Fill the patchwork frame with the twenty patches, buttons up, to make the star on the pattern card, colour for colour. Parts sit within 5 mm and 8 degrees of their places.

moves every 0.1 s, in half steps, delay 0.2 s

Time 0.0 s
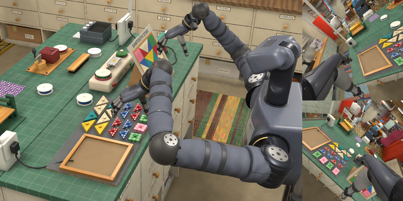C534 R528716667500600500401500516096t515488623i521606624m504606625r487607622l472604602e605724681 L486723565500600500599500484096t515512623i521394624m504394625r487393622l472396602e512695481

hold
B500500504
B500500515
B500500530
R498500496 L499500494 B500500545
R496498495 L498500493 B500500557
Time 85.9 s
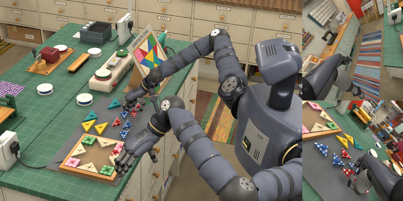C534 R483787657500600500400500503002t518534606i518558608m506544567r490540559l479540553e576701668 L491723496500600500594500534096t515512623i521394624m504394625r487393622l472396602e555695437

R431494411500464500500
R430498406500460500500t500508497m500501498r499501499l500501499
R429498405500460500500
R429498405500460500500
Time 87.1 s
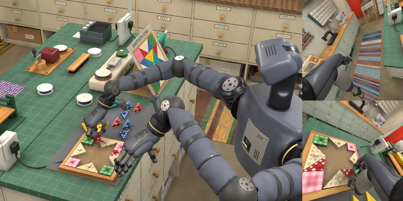C534 R445787606501600500424500435002t518534606i518558608m506545563r490542556l478542551e534727654 L491723496500600500594500534096t515512623i521394624m504394625r487393622l472396602e555695437

R502500501500500500500
hold
hold
R500508497498502503500
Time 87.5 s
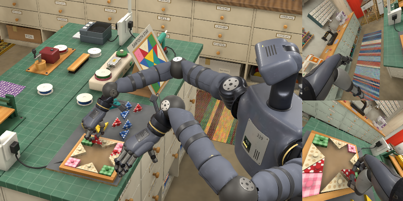C534 R445788606500600500425500434002t518534606i518558608m506545563r490542556l478542551e534728654 L491723496500600500594500534096t515512623i521394624m504394625r487393622l472396602e555695437

R500518497496502505500
R501522498498502503500
R500522500
R500520503
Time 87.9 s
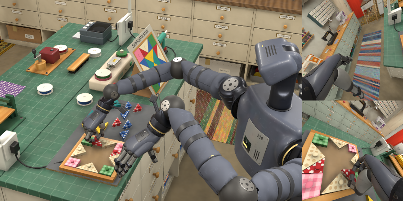C534 R444791606498600498424497435002t518534606i518558608m506545563r490542556l478542551e534728654 L491723496500600500594500534096t515512623i521394624m504394625r487393622l472396602e555695437

R500514507
R500508507
R502506504
R502504501
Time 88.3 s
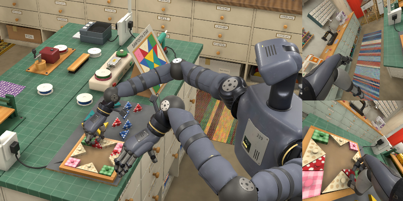C534 R444794607498600498424497435002t518534606i518558608m506545563r490542556l478542551e534729654 L491723496500600500594500534096t515512623i521394624m504394625r487393622l472396602e555695437

hold
Ri502490494r500501499
hold
Rt501506498i502492496
Rt500502499i500497499r500499500
Rt500499500i500501500
Rt500498500i499502500
Rt500496501i500503499
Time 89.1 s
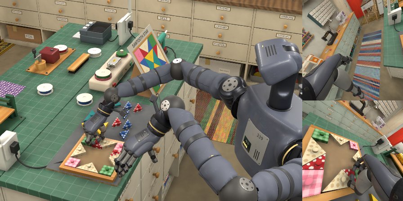C534 R444795607498600498424497435003t518533606i518558608m506545563r490542556l478542551e534729654 L491723496500600500594500534096t515512623i521394624m504394625r487393622l472396602e555695437

Rt500496501i500504500
Rt500497500
Rt500497499
hold
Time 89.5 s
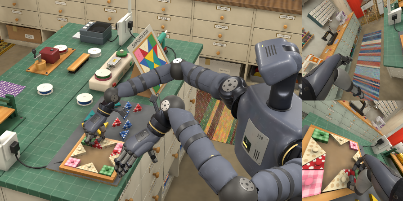C534 R444795607498600498424497435009t518530607i518562608m506545563r490542556l478542551e534729654 L491723496500600500594500534096t515512623i521394624m504394625r487393622l472396602e555695437

hold
R500496500t500501501m500500501r500500501
R500484500t500502501i499501500
R502470501t499500501i499503500m500499503r500499502l500499502
R516464509502492501500m500499506l500498503
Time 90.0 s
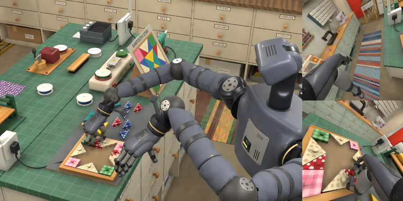C534 R445794607498600498424497435010t518528606i518563608m506545563r490542556l478542551e534729654 L491723496500600500594500534096t515512623i521394624m504394625r487393622l472396602e555695437

R534468521500482500500m500500506r500499506l501498506
R562480541501466498500m500500506r500499504l500499504
R585492556502454497500m500500505l500500503
R595500563502448497500r500500502l500500502
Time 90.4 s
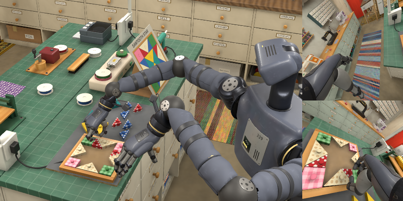C534 R449788610498600499430497429012t517528607i517566608m506544569r490540561l479540555e540725658 L491723496500600500594500534096t515512623i521394624m504394625r487393622l472396602e555695437

R595506560501448498500r500500502
R574510545500460497500r500500502
R549512531500474497500m500500501r500500502l500500501
R524510515500486497500r500500502
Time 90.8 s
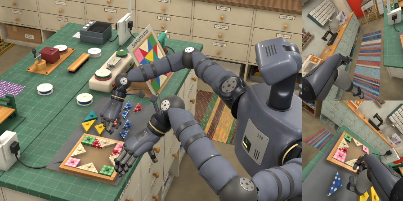C534 R469788623499600500460499408012t517528607i517566608m506543574r490540564l478540558e550718664 L491723496500600500594500534096t515512623i521394624m504394625r487393622l472396602e555695437

hold
Rl501499501
R500500500
R500502500
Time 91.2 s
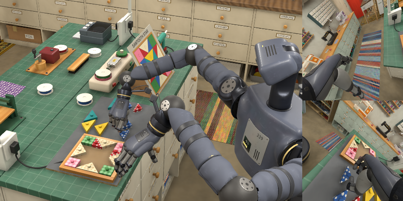C534 R473789625500600499468499405012t517528607i517566608m507543574r490540566l478540559e551717664 L491723496500600500594500534096t515512623i521394624m504394625r487393622l472396602e555695437

R500514500
R500528500
R500530500
R500524500t500504500i500496500
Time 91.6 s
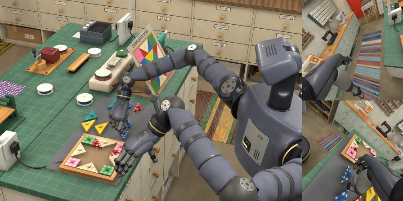C534 R473792626500600499468500405012t517528607i517566608m507543574r490540566l479539560e550718664 L491723496500600500594500534096t515512623i521394624m504394625r487393622l472396602e555695437

R501514498t501505500i501495500
R501508498i501495500
Rt500503500i501495500
Ri501495500
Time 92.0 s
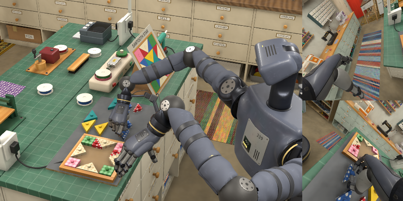C534 R473796625500600499468500405006t518532607i518562608m507543574r490540566l479539560e549719663 L491723496500600500594500534096t515512623i521394624m504394625r487393622l472396602e555695437

Rt499496500i500495500
Rt500499499i500498499
Rt501504497i501496497m500500497r500500498l500501498
Rt501510495i501494496r500500497l500500497
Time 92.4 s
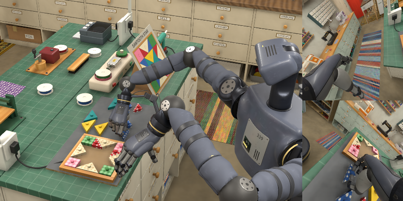C534 R473796625500600499468500405005t517530607i518558608m507543574r490540566l479539560e549719663 L491723496500600500594500534096t515512623i521394624m504394625r487393622l472396602e555695437

Ri501494496m500500497l501500497
Rt501509496i501492496m500500497r500500497l501500497
R500490500m500500497r500500497
R500470500i502491496m500500497l500500498
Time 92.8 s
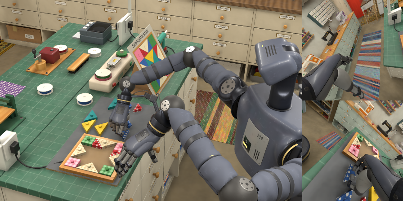C534 R473796625500600500468500405002t518534605i518558607m507544571r490540563l479539556e549719663 L491723496500600500594500534096t515512623i521394624m504394625r487393622l472396602e555695437

R493454492502504501500m500500497r500500497l500500498
R484450478503510500500
R468458456501518498500m500500497r500501497l500501498
R447472433498530499500
